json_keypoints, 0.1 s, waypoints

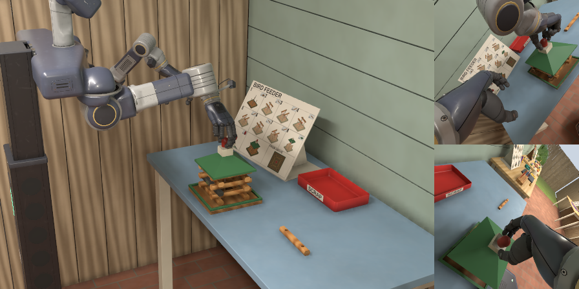R 533 -79 215, 0 0 -100, 16 -99 0, 34, tips 15 22 124, 24 71 125, 6 71 125, -10 40 66, -22 39 59. L 450 161 298, 0 0 -100, -94 34 0, 60, tips 15 -9 125, 24 -84 126, 6 -85 125, -10 -40 66, -21 -39 60. Base. Camera -256 -1772 1021, 38 84 -40, 91 -41 1
{"right": {"points": [532.4, -78.4, 335.5, 528.3, -51.9, 215.4, 536.9, -105.2, 215.5], "thumb": [14.5, 22.0, 124.5], "index": [24.1, 70.9, 125.1], "middle": [6.4, 71.0, 125.0], "ring": [-9.6, 40.3, 65.6], "little": [-21.5, 38.9, 59.2]}, "left": {"points": [449.5, 160.2, 417.5, 411.8, 174.4, 297.6, 487.3, 146.8, 297.5], "thumb": [15.1, -9.1, 124.5], "index": [23.7, -84.2, 125.6], "middle": [5.9, -84.5, 125.3], "ring": [-9.9, -40.0, 65.9], "little": [-21.2, -39.0, 60.0]}, "base": [0.0, 0.0, 0.000]}

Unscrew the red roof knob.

{"right": {"points": [533.7, -79.2, 335.9, 530.1, -55.7, 215.9, 538.4, -102.6, 215.9], "thumb": [14.5, 28.0, 124.5], "index": [24.2, 66.9, 125.1], "middle": [6.4, 67.0, 125.0], "ring": [-9.6, 40.6, 64.7], "little": [-20.8, 39.5, 59.3]}, "left": {"points": [449.5, 159.9, 417.5, 412.1, 173.5, 297.4, 487.6, 146.5, 297.6], "thumb": [15.3, -8.8, 124.5], "index": [23.7, -84.4, 125.6], "middle": [5.8, -84.7, 125.4], "ring": [-9.9, -40.0, 65.7], "little": [-20.9, -39.0, 60.1]}, "base": [0.6, 0.5, 0.000]}
